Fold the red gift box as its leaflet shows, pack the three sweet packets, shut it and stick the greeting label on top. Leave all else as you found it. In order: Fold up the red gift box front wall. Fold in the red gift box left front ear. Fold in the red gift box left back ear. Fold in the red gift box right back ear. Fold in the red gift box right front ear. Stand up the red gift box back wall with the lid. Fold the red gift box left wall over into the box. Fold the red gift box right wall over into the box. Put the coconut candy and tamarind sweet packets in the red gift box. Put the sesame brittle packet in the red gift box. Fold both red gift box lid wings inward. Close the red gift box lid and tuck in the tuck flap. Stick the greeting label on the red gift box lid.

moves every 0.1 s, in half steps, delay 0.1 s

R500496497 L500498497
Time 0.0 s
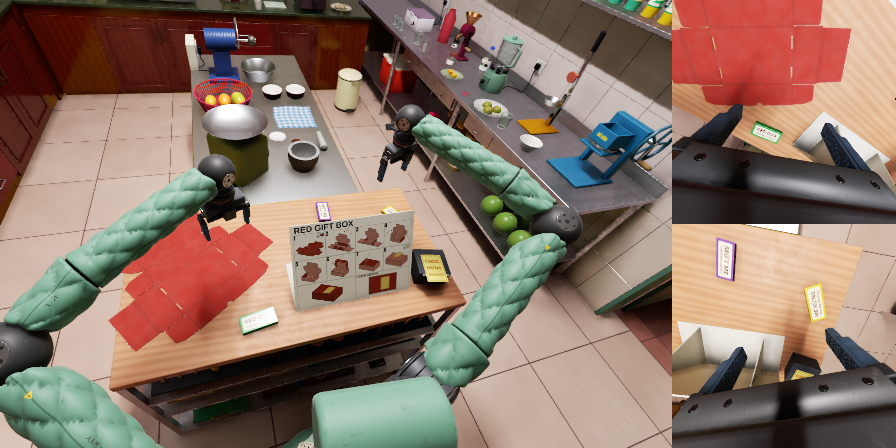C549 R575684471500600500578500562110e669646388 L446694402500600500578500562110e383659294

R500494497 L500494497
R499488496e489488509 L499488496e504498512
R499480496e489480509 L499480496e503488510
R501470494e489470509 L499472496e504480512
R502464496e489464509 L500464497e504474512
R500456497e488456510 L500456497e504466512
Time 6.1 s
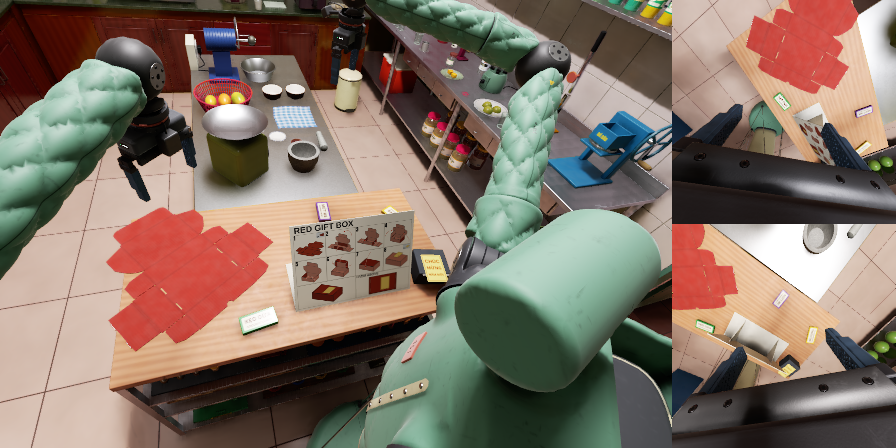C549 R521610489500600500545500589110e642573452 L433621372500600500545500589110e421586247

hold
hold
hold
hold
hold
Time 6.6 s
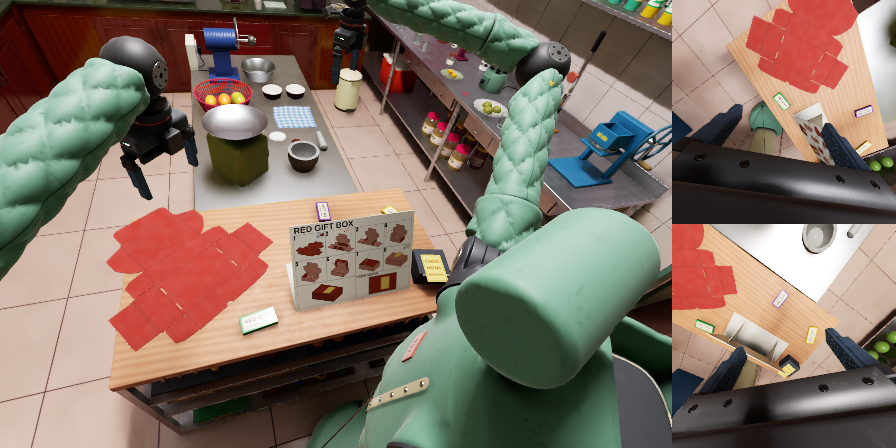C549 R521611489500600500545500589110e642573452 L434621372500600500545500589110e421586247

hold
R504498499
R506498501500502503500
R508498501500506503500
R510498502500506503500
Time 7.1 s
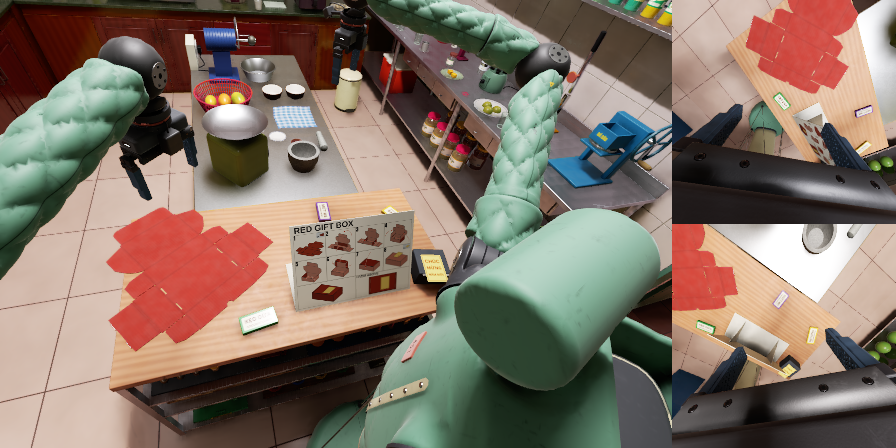C549 R522611490499600500546501589110e643574453 L434621372500600500545500589110e421586247

R511500504500508503500
R513502507498510504500
R515502509498510507500e501508504
R516504510498512507500
R519504510498514507500
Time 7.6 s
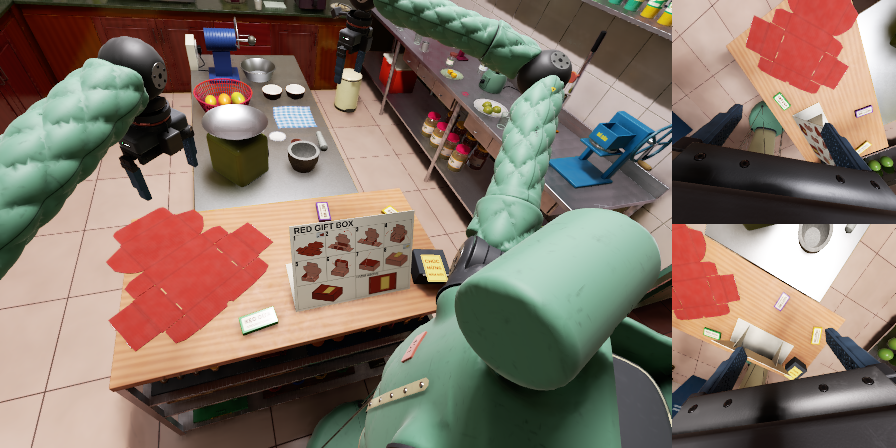C549 R525612493495600498554504584110e647578453 L434621372500600500545500589110e421586247

R520506512496514508500
R519508513496514508500e505518506
R517510515496516508500e507518505
R519512513495518509500e508524507
R519514513493520511500e509530508
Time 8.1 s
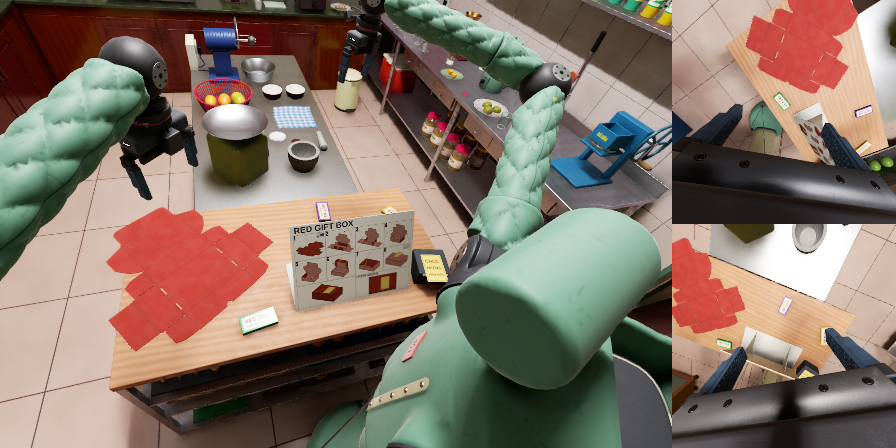C549 R529615498487599496564512575110e652585454 L434621372500600500545500589110e421586247

R517516515493520511500e509532508
R514518514493520511500e506534511
R511522514492522512500e506536511
R509522514492522512500
R507524512490522510500
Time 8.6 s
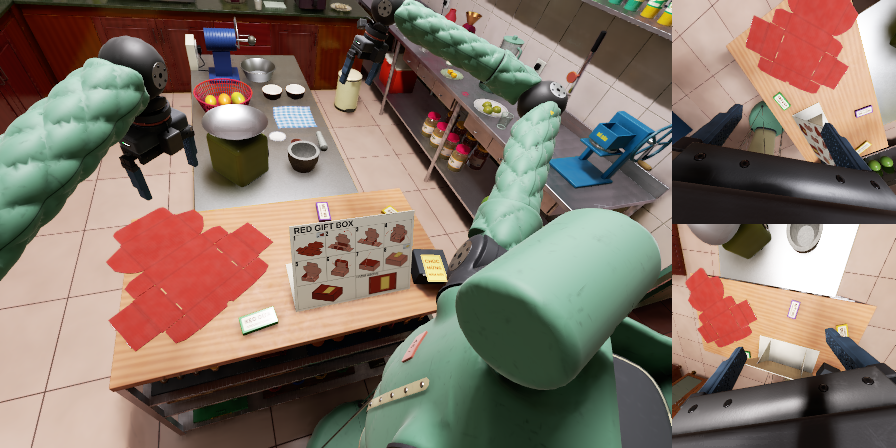C549 R532622503475596492576525560110e659597456 L434621372500600500545500589110e421586247

R503526510489522512500
R499528508487522513500
R495528507487522513500
R490528503487520513500
R483530501486520511500e490554516
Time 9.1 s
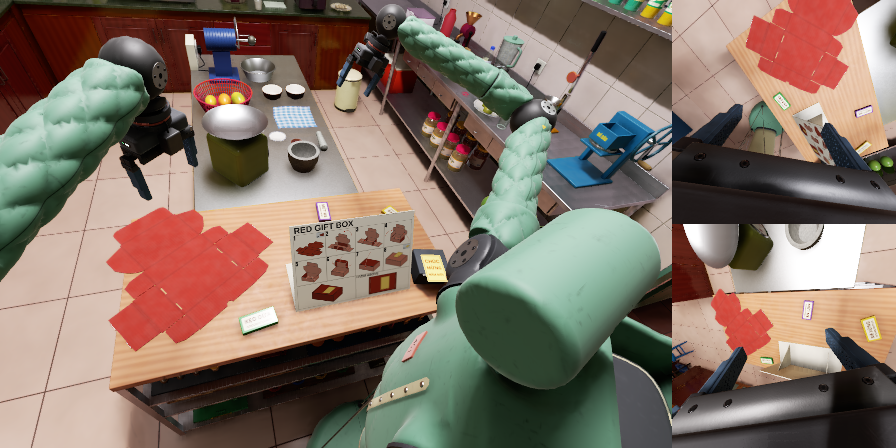C549 R531630507462592487583540539110e662611458 L434621372500600500545500589110e421586247

R477528498483520511500e481564521
R471528496483520511500e472576526
R464528493483520511500e466586528
R457524491483518511500e459594528
R450524489482518512500e451600529
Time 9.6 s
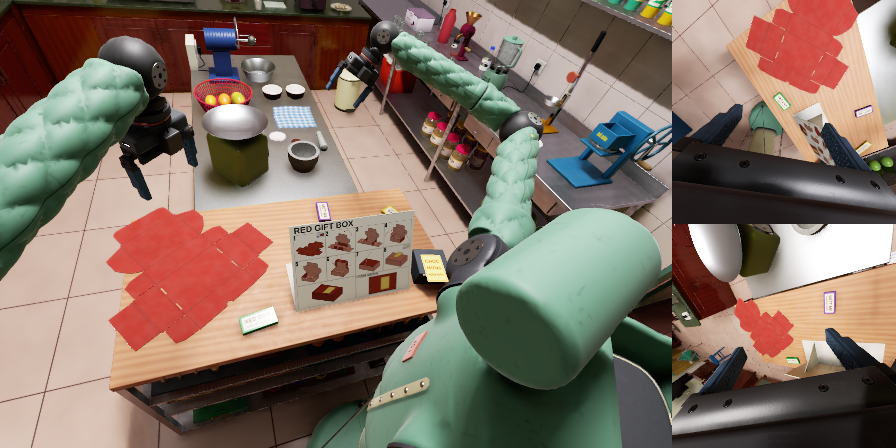C549 R522638507450585481584553516110e660622461 L434621372500600500545500589110e421586247

R446520484482516512500e446600529 Le501502517
R440520477479516509500e440594528 Le501504517
R433522472479514506500e430590528
R424532467478512505500e425578528
R419552457475512497500e422570525
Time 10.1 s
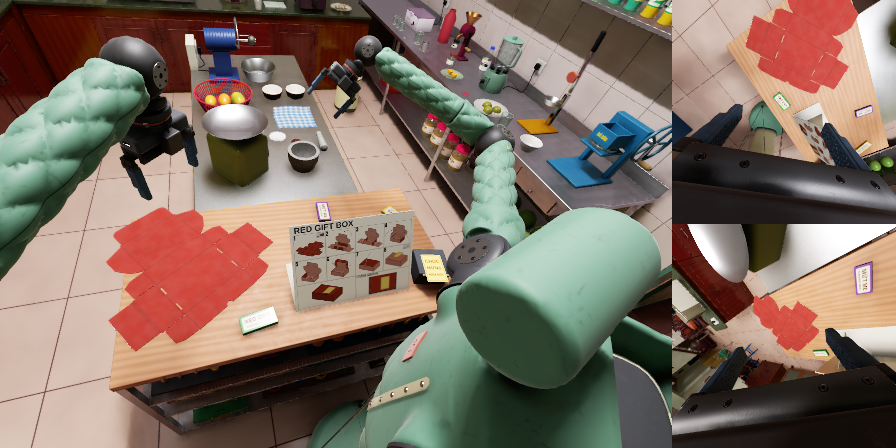C549 R505645502441576474580560492110e650639466 L434621372500600500545500589110e421586247

R420576446473510489500e422560522
R427606436472506481500e423552519
R442630429473504473500e427548515
R455636426475502469500e430540513
R454634421478502469500e429538511
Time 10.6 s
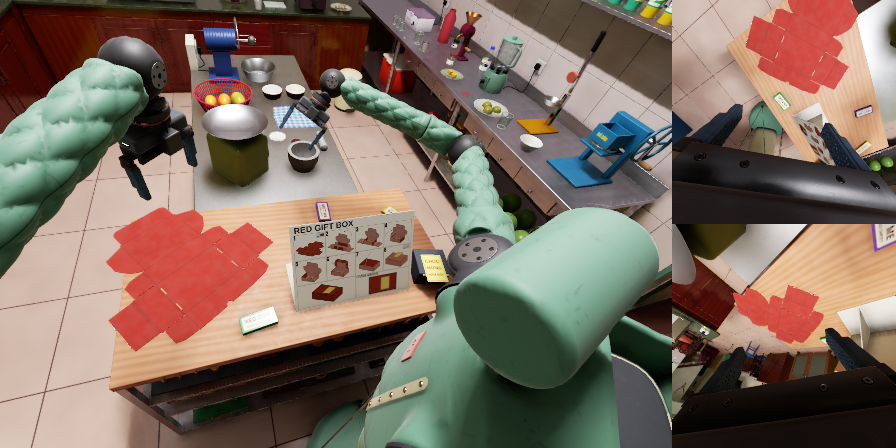C549 R486673486452577458588540474110e633652471 L434621372500600500545500589110e421586247

R444620422480506472500e415536513
R430604423484508477500e408538510
R414592420488508479500e392532510
R409570427492510484500e388522508
R409554432494510487500e393514505
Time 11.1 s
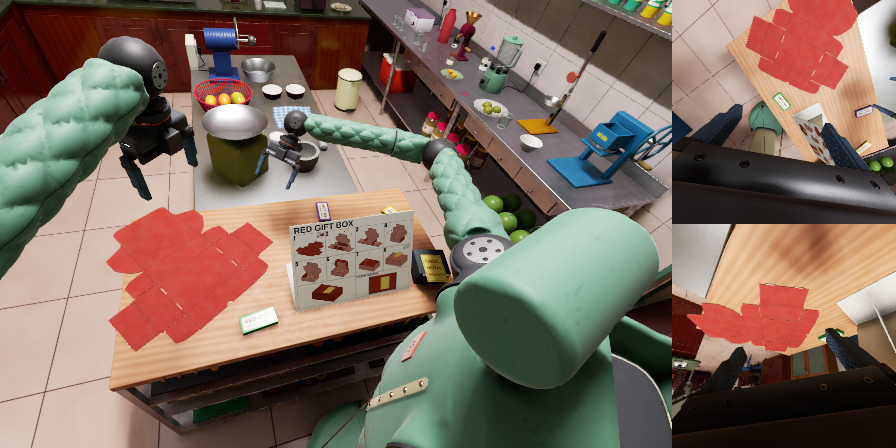C549 R467704465468579448592514464110e613659473 L434621372500600500545500589110e421586247

R409548429497510487500e388510501
R416538434500510487500e392506497
R419534435501510489500e395498495
R424532438502510490500e398494492
R429526441504508492500e402490490
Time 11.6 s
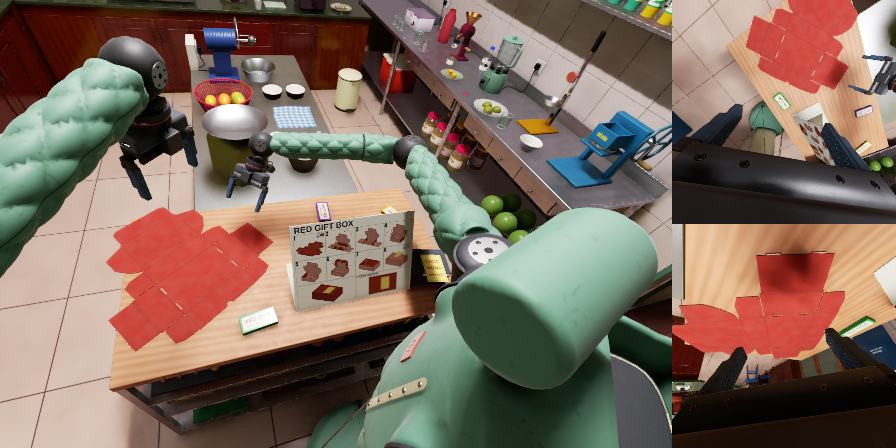C549 R444716447473582449589502455110e588659473 L434621372500600500545500589110e421586247

R433524443505508491500e400482488
R438520450508508491500e406480486
R446516456507508492500e415482484
R450514458508508494500e418482482
R454512463508508494500e420478480
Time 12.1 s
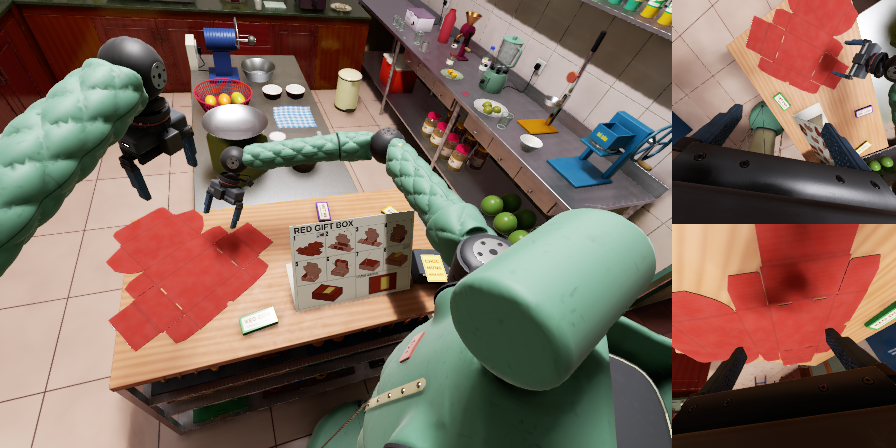C549 R427723434477586455586497449110e567653470 L434621372500600500545500589110e421586247

R458508467509506495500e424478479
R464508472509506495500e428480478
R470506476509506495500e437482479
R471504480509506495500e438484478
R473502483507506497500e441484478
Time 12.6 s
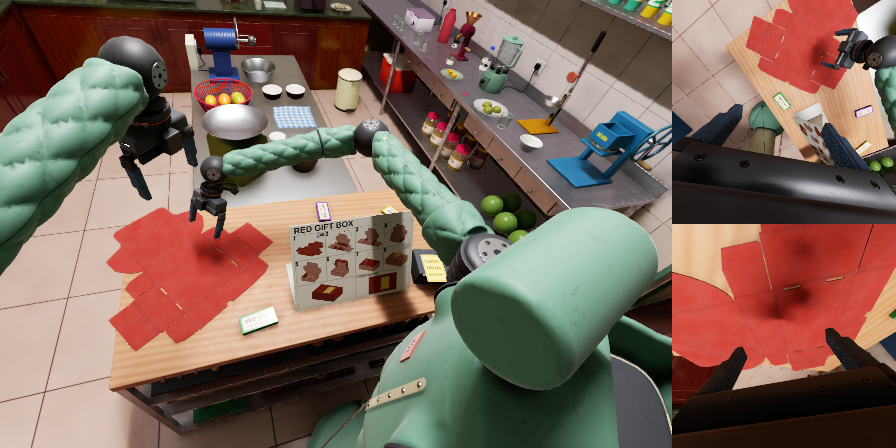C549 R417727426479591464582497444110e551645466 L434621372500600500545500589110e421585247

R476498483507506499500e451484481
R481500487507504499500e454492481
R484498490506504498500e459492482
R487496493506504498500e459492482
R489498493506502498500e466500484
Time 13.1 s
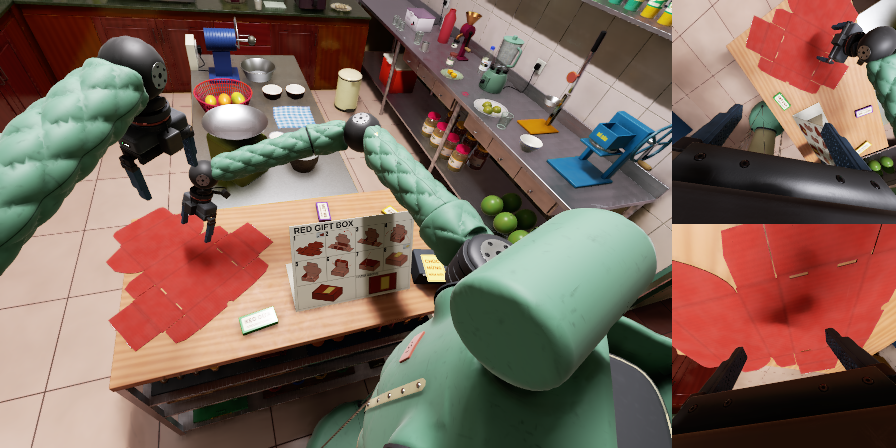C549 R411728423479593470580499440110e543638462 L434621372500600500545500589110e421585248

R492498493e470502486
R496498495503502500500
hold
R500498497
hold
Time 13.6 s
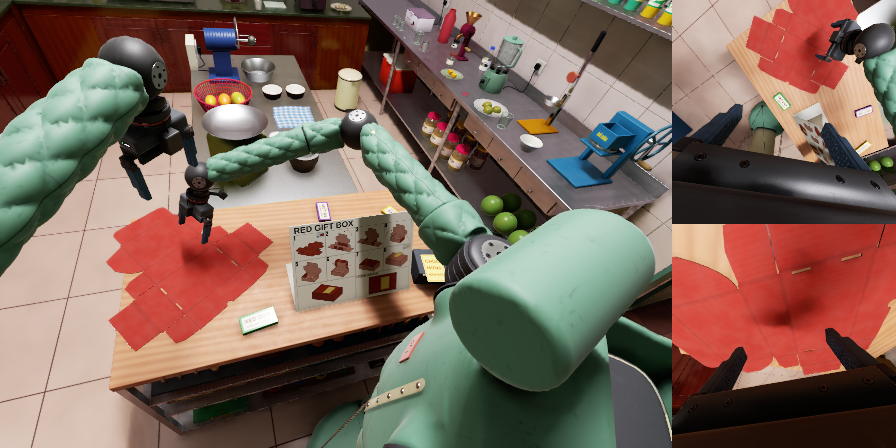C549 R409728422479594473579500439110e540635461 L434621372500600500545500589110e422586248

hold
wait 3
R503492495
hold
hold
hold
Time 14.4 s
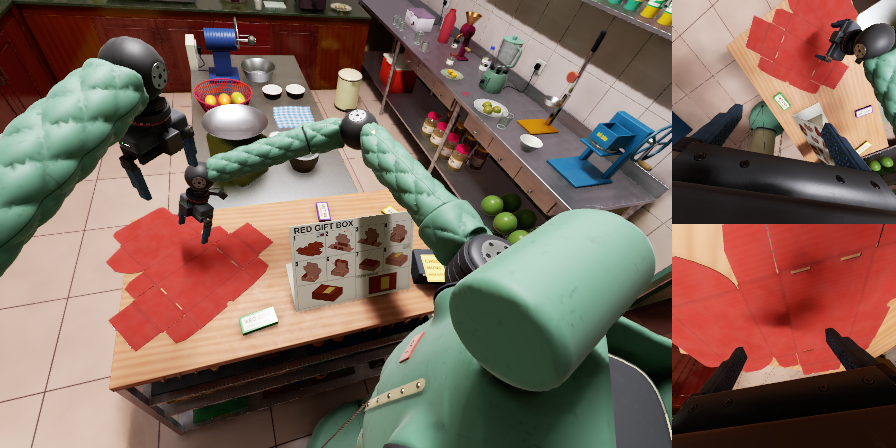C549 R409727422479594473579500439110e540635461 L434621372500600500545500589110e421586248

R502496496500500500480 L505508496502502496500
R502496496500500500460 L510522497504504486500
L515544496508506475500
L520564496511510466500
L525578495512514457500e467610491
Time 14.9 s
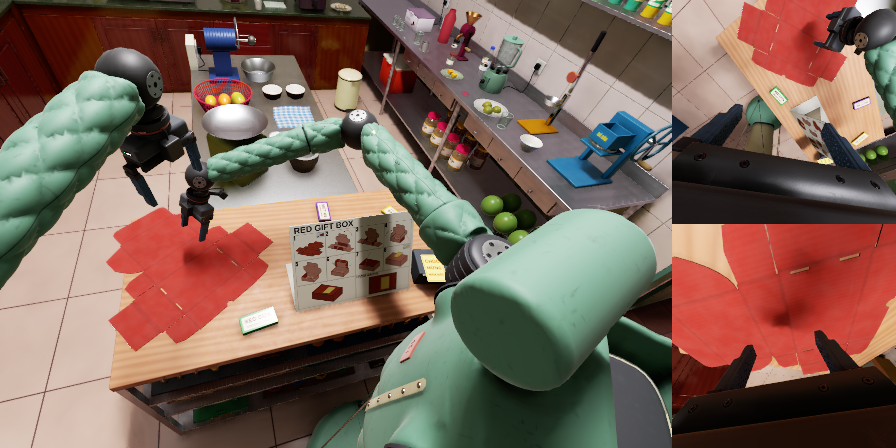C549 R409727422479594473579500439070e540635461 L436628372513599504548490587110e417597245

L532588495514516450500e468626490
L532588495515514449500e474632490
L532588495515514449500
L531586493516516446500
L529584494515516449500
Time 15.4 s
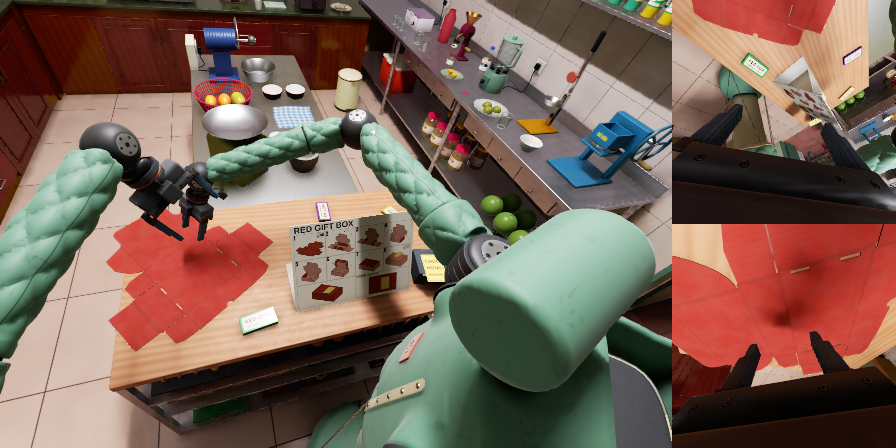C549 R409727422479594473579500439070e540635461 L443650372552585512548460578110e411623241

L526578494513514453500e503628500
L522562492511512460500
L516546495509508470500
L510524497505504483500
L506510495502502493500
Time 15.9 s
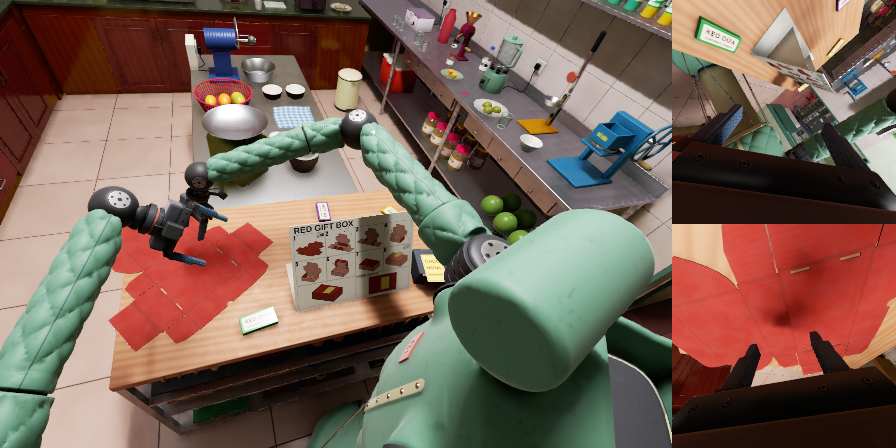C549 R409727422479594473579500439070e540635461 L449669371582556513535434566110e412653239

hold
hold
hold
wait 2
L502496496
L503494495
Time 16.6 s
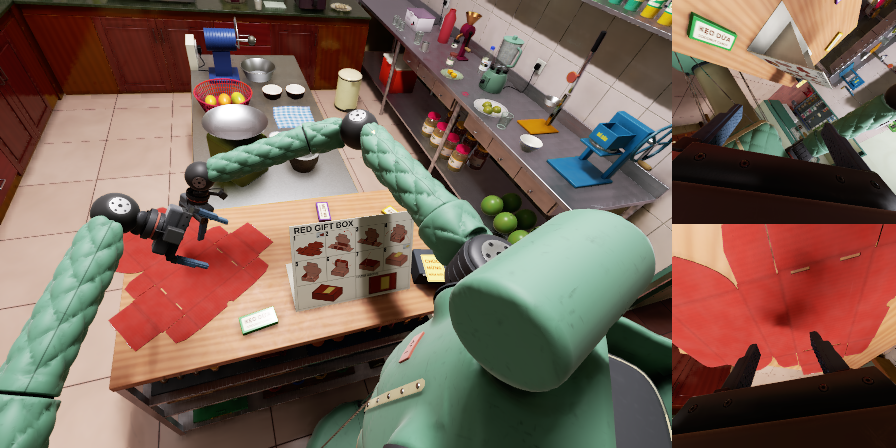C549 R409727422479594473579500439070e540635461 L450671371584553512534432565110e412656239

hold
hold
hold
R500508497503500500500 L500510497498500504496
R499524498 L502526496497498513485
R502546499 L505552496492496525500e499486511
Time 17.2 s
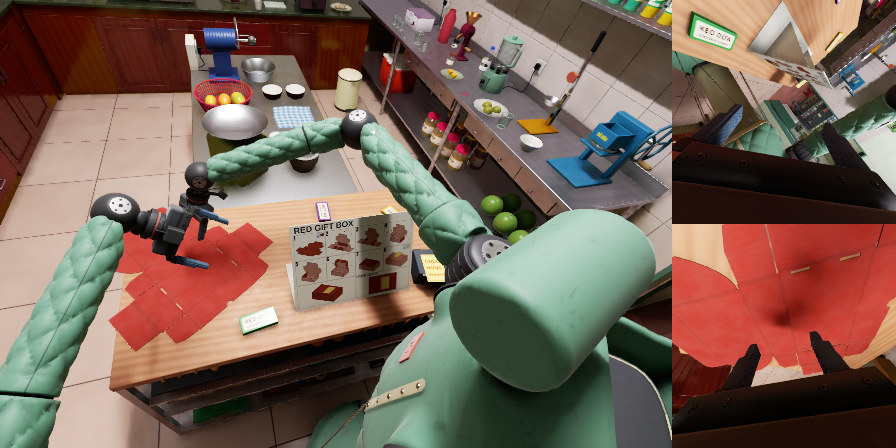C549 R409728422479594473579500439070e540635461 L450671371583554512535433565110e412656238

R502564499 L505576496488494536472e499480514
R502574499 L507594497487494544500e499476514
R502572496 L506602495485492548485e499476521
R502560499 L505604496485492551500e500474528
R502544499 L505602496485492548486e502478537
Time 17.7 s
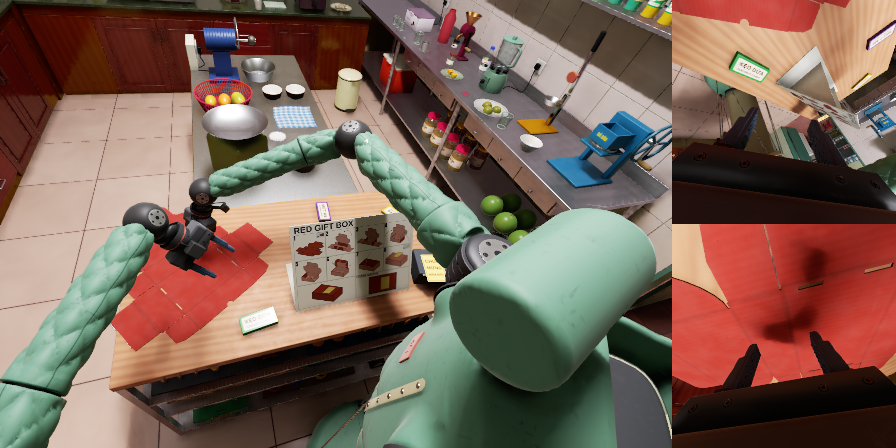C549 R409746422479594473579500439070e537644459 L451693371560580508550455574065e411649240

R502530496 L503600495484492549500e505482550
R502522496 L502600493485492551489e507486556
R500514497 L502594493487494547500e509490562
R500520497 L501588494487494539500e511500561
R500522497 L499584498493496523500e510526544
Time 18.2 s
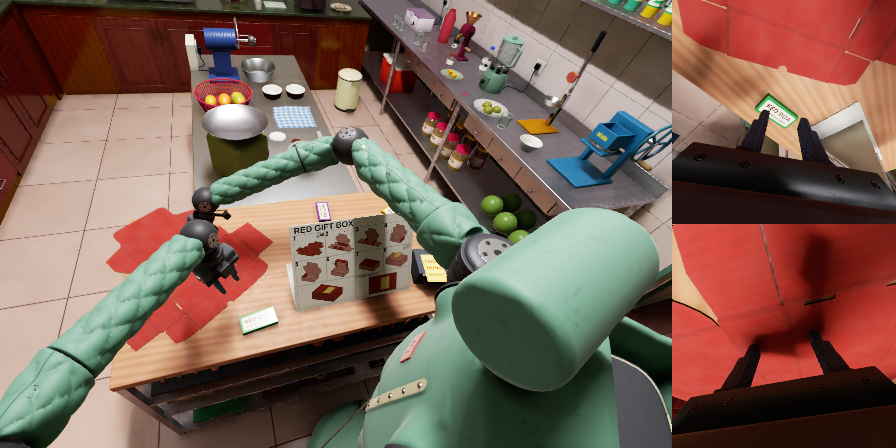C549 R409753422479594473579500439070e535648458 L452721370519598497556492582040e412643251

L497578500e509542526
L497576497e507546515
L500572497
L500566500
L500560500
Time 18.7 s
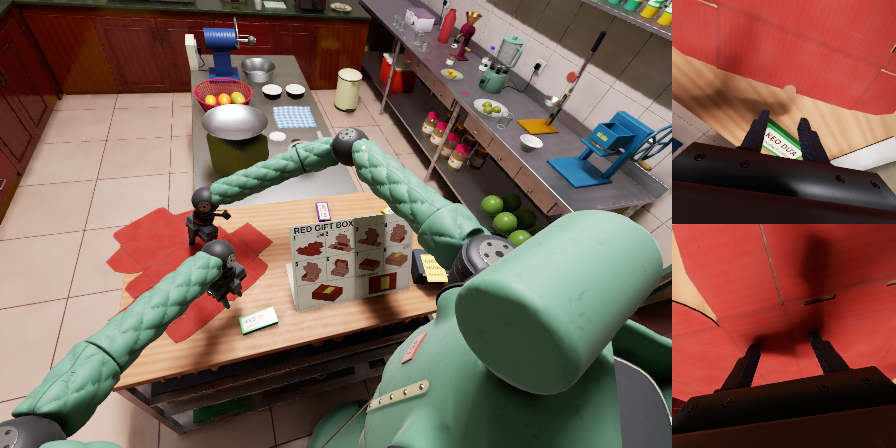C549 R409753422479594473579500439070e534649457 L452743370509599493555501583040e414651257

L502544499
L500528497
L499516498
L500512497
L502510499
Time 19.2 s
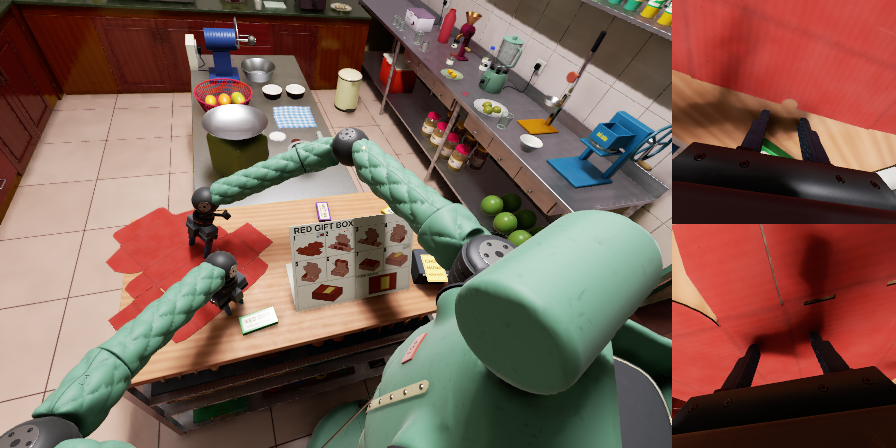C549 R409753422479594473579500439070e534649457 L452754370509599494555500583040e415658258

hold
hold
L497504500e502500509
L496498501
L488496507
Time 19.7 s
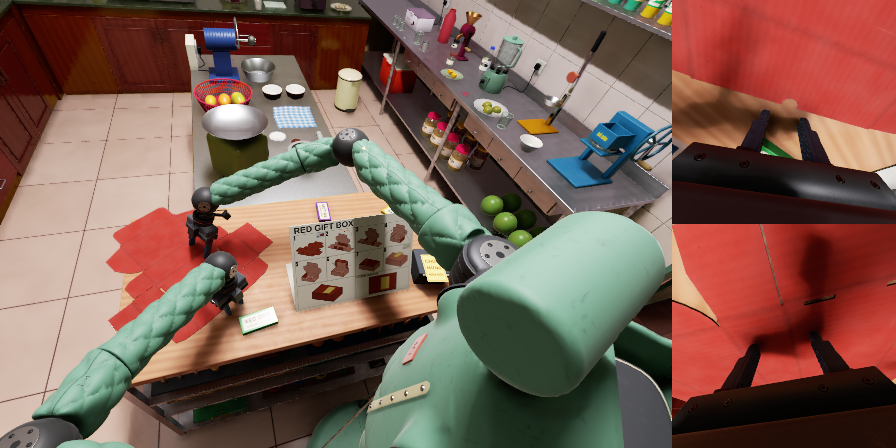C549 R409753422479594473579500439070e534649457 L452754370509599494555500583040e415658259

L484496513
L489496509
L494496502
L497494500504500499500
L498492501507498497500
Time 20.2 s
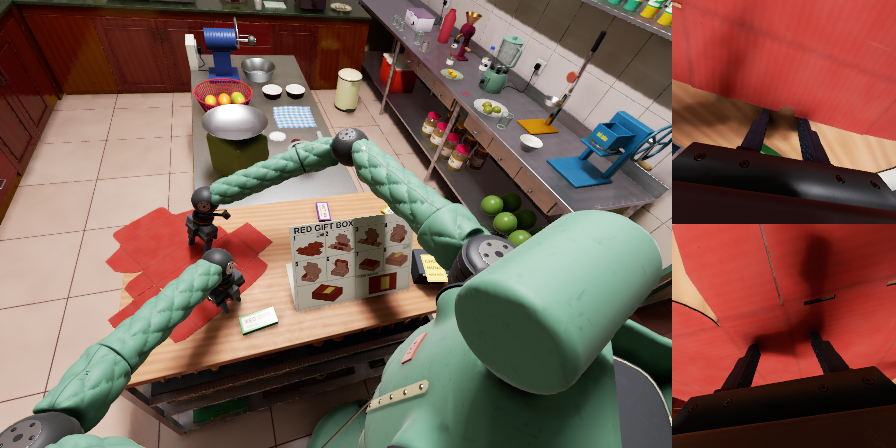C549 R409753422479594473579500439070e534649457 L449754372509599493555500583040e415657260

L498490501511498494500
L498490501514498491500
L498490501514500491500
L496490501513502494500
L496492501509508495500
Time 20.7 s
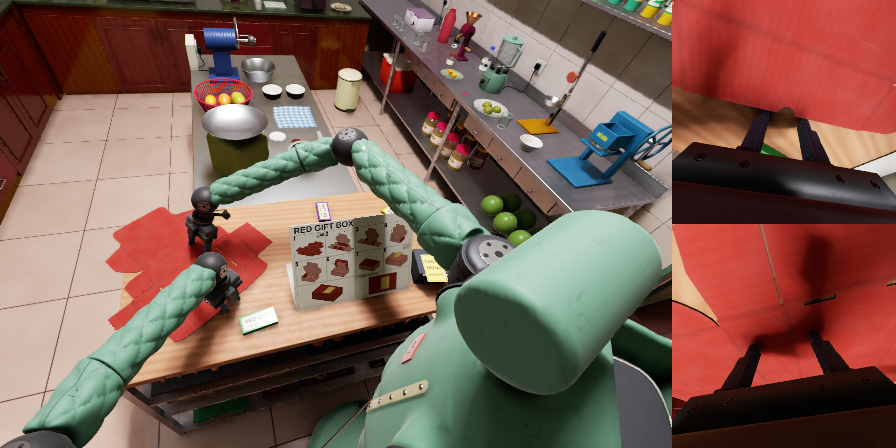C549 R409753422479594473579500439070e534649457 L449753372516599502555490583040e414660254

L496494501504512499500
L498496501505516503500
L502494499505518509500
L499494498503512516500e501484520
L497494500502504524500
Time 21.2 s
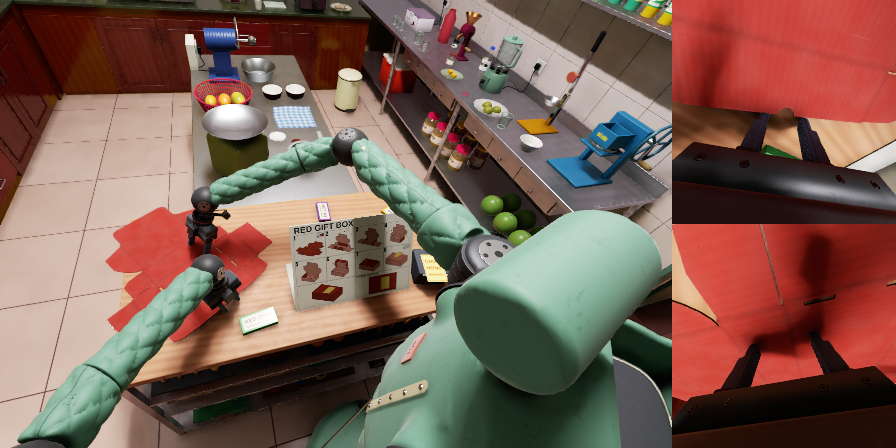C549 R408753422479594473579500438070e534649457 L449753372515599505565487575041e414660252

L494492502504498530500
L493490503505496532500
L493488503507494525500
L497488503511496520500
L495486504519494523500e499492498
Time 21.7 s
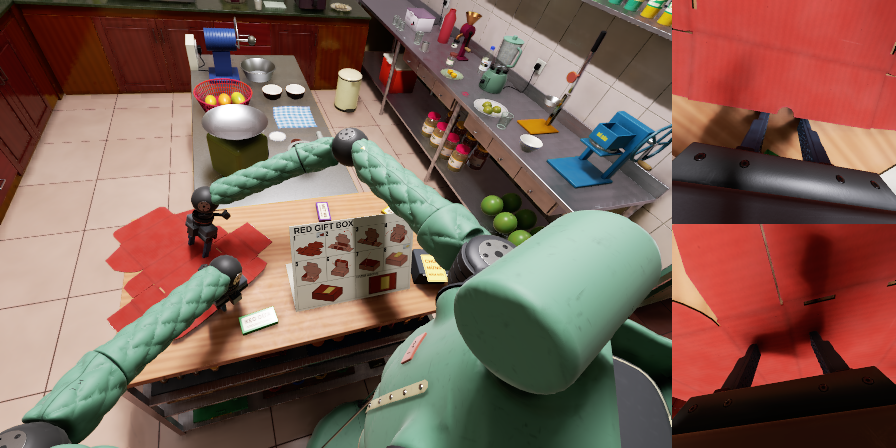C549 R408753423479594473578500438070e534649457 L448752372492599507565500576040e414654256

L493478508527492530500e498492494
L484466515527496530500e497490493
L473456524522500524500e497488497
L460456533513500513500e499484506
L452466539e501482514
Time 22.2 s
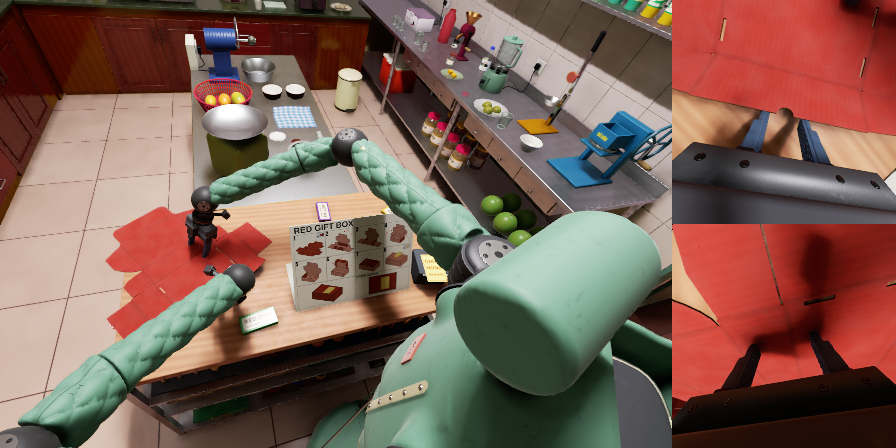C549 R408753423479594473579500438070e534649457 L445746375469592524562500579040e413651254

L444478543497500497500e504492520
L446490541492500491500e507498531
L451504538489498486500e509506536
L455510537489498486500e510512538
L465514526491500489500
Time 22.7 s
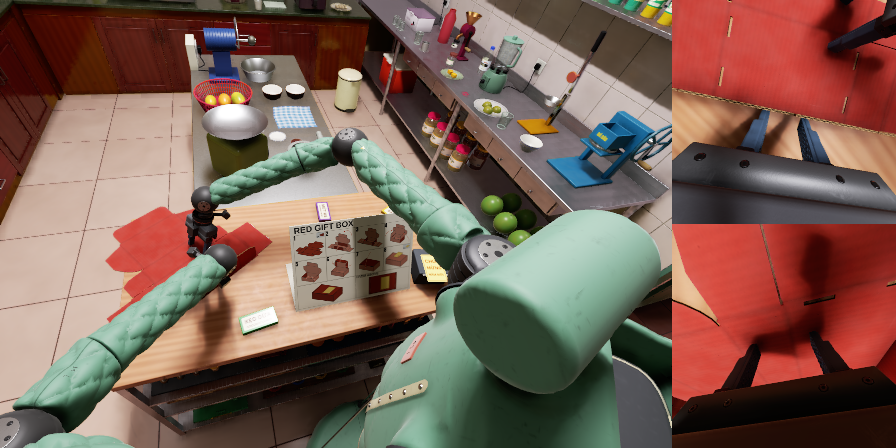C549 R408753423479594473579500438070e534649457 L432742385474594520562500579040e414647260

L477514516495500491500
L488506507
hold
hold
L505490493
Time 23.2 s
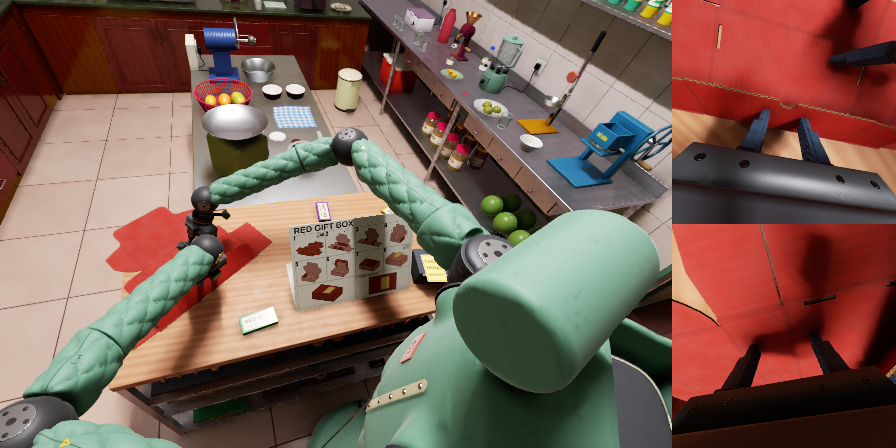C549 R408753423479594473579500438070e534649457 L426745390481597516562499579040e415650263

L513482484
L523476468503500503500
L529476450505500506485e491486466
L520488430506500508500e489492452
L504506417506500508469e488504435
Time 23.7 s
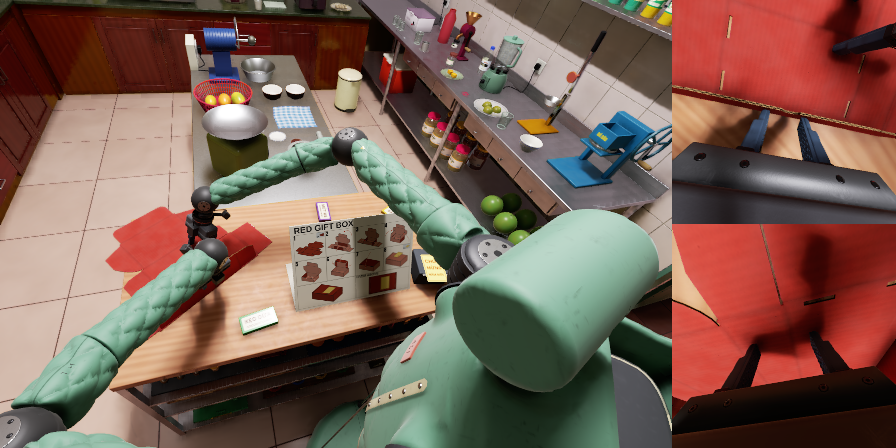C549 R408753423479594473579500438070e534649457 L431741384478596518562500579040e414647258

L487522410505500506500e488512422
L469526412504500505467e491516419
L450524417503500503500e494514420
L438518424503500503485e497508423
L432512432503498503500e499504429
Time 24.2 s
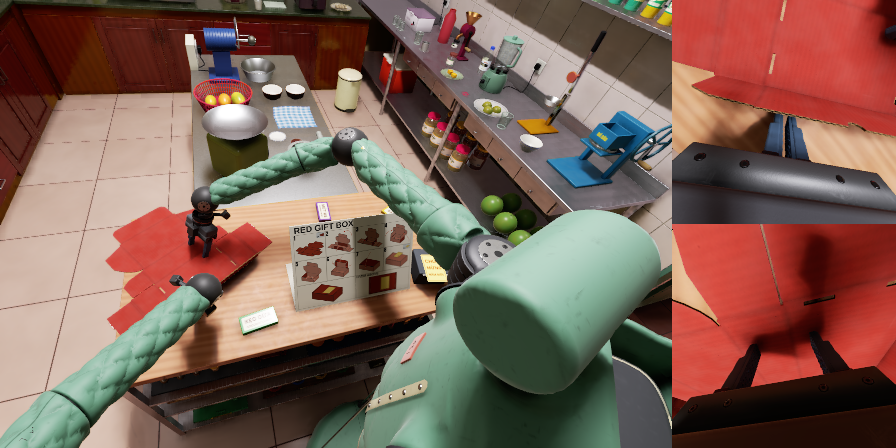C549 R408753423479594473579500438070e534649457 L426746361473594522562500579005e411647236

L434506448503500503500e500500443
L439492485e500496484
L448478524e499492524
L468474552e499492552
L485476567e500498567
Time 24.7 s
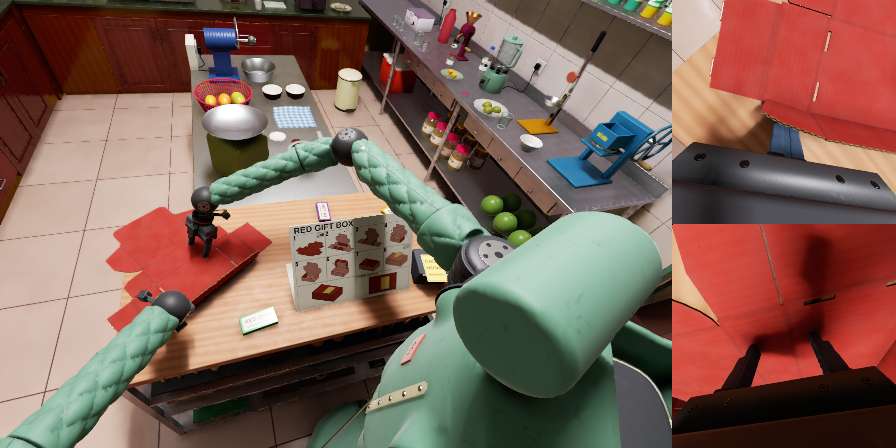C549 R408753422479594474579500438070e535649457 L409747353471593523562500578000e411646225

L511480571e502506573
L535488565e505510576
L553498547e505512560
L562508532
L550510514
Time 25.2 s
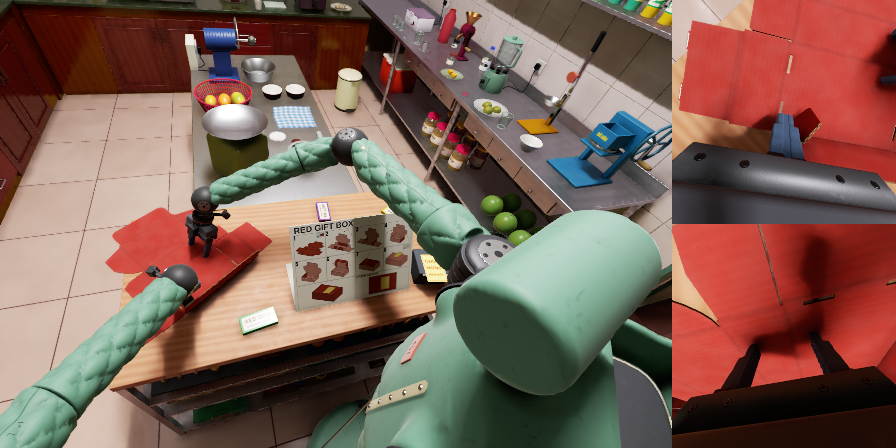C549 R409753422479594473579500439070e534649457 L413743369471593523562500579000e411645240

L531506503
L507498497
L487486493
L466472484
L455462473e496478470
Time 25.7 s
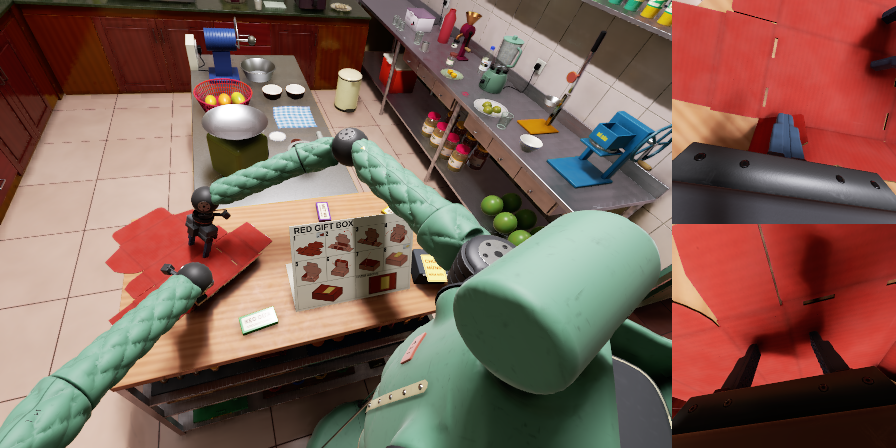C549 R409753422479594473579500439070e534649457 L417743371471593523562500579000e411645241

L460454458e496472460
L475450451500498500500e496474454
L486448454500492500500e497476458
L488448469500484497510e495480475
L471478490501466492507e501504507
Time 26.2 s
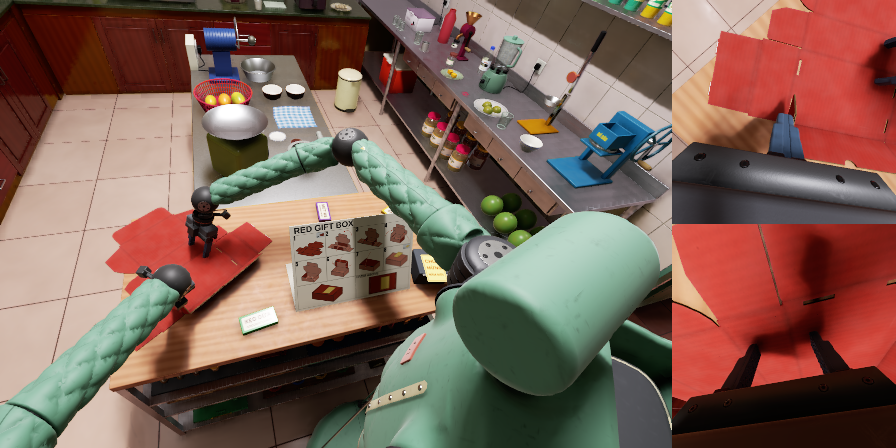C549 R409753422479594473579500439070e535649457 L410732361470593523560500580000e411638231

L449510508501448489508e501526530
L440528515501438489500e502536547
L439530516501436489505e503538549
L439524516502438490500e505538550
L440526515502438490503e507540546
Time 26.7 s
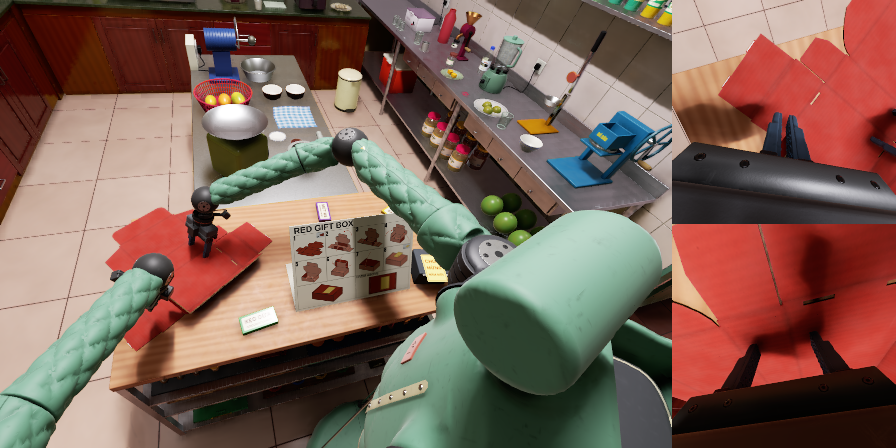C549 R409753422479594473579500439070e534649457 L397734362472595510517495598008e411642236

L439528514502438490500e509544552
L440526515502438490500e510540556
L440526515504438489500e511540558
L441528517504438489505e514544561
L440526518502438490500e517540566
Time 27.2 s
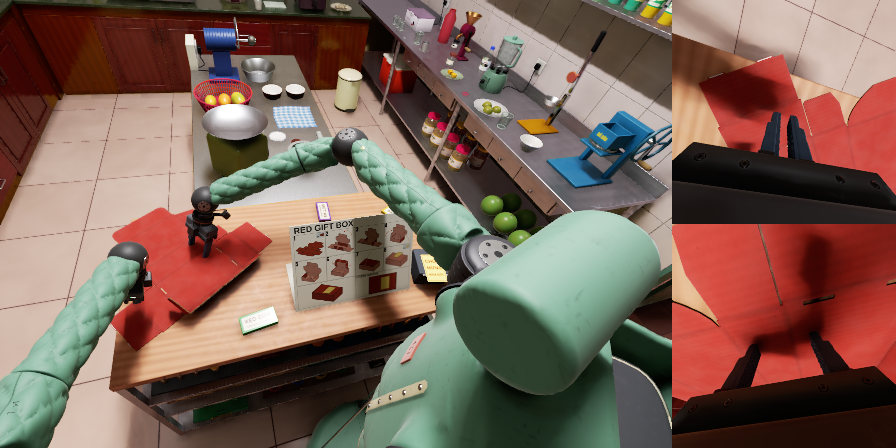C549 R409753422479594473579500439070e535649457 L380742366480598498458494591011e412651248

L443526518502440490500
L453522515502446490500
L464522509502454493500
L477526506502472496500
L488530504502490499503
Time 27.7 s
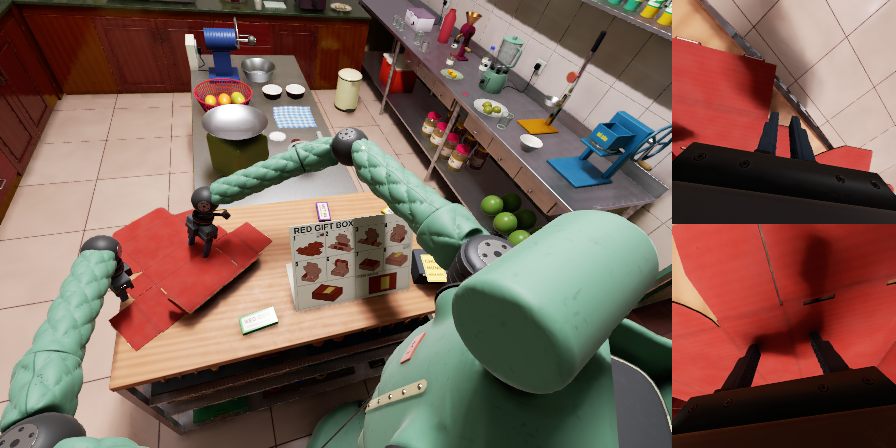C549 R409753422479594473579500439070e535649457 L366749370493599492418499557016e416660261

L497526503
L500518500
L502506499
hold
L500506497
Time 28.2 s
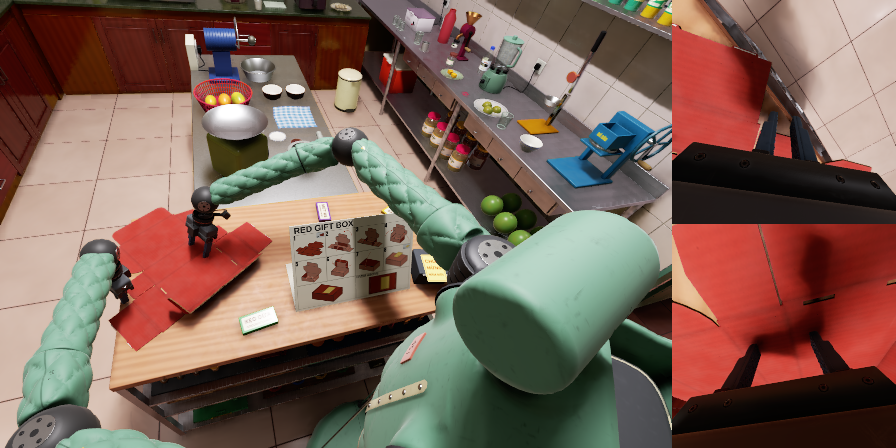C549 R409753422479594473579500439070e535649457 L364754371494600492415499553019e417664264

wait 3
L502502499
L504498502e508502522
L509496508500498500500
L515496516
L513496510
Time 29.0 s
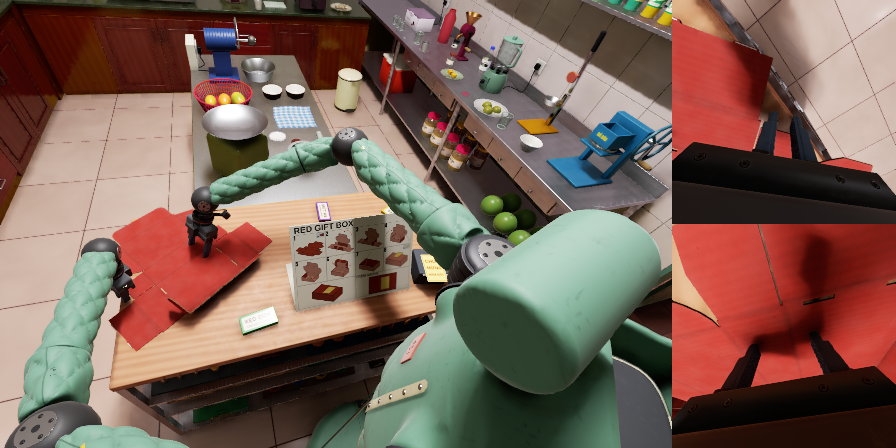C549 R409753422479594473579500439070e535649457 L365754373495600492415499552019e417663265

L507496502
L506494501496500495500
L506492501494500489500
L506490501490498482500
L506492501488498479500
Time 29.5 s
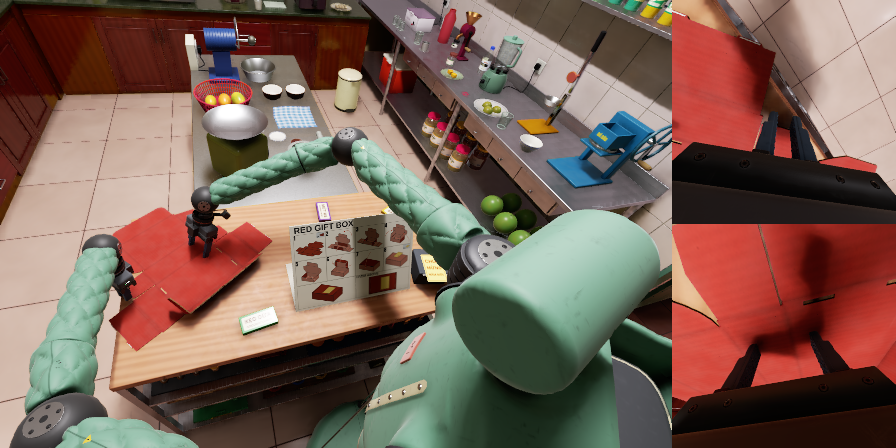C549 R409753422479594473579500439070e535649457 L366754374499599488414505551019e418663268

L507492502488502479500
L507492502490506482500
L505494503493510488500
L505496503498516494500
L504496502505522496500
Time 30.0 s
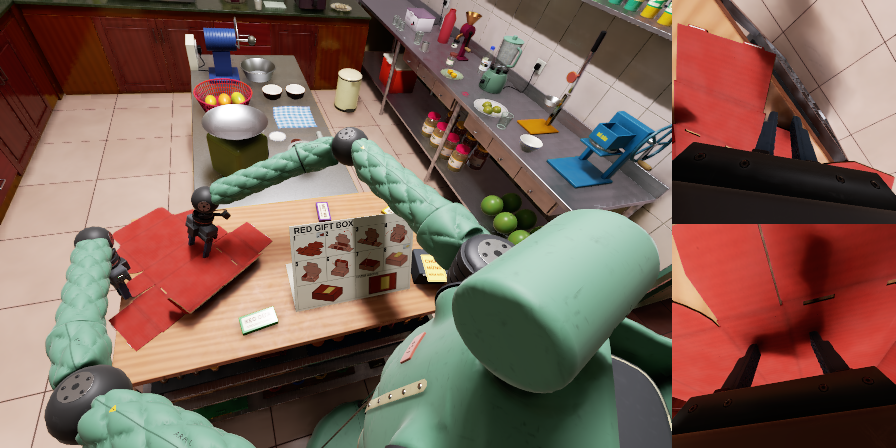C549 R409753422479594473579500439070e535649457 L366753374512597478419523554019e423665280

L503496500512526498500
L501498502523518502500e490504475
L504498505532508505500
L507494505538498505500
L508492507537494501500
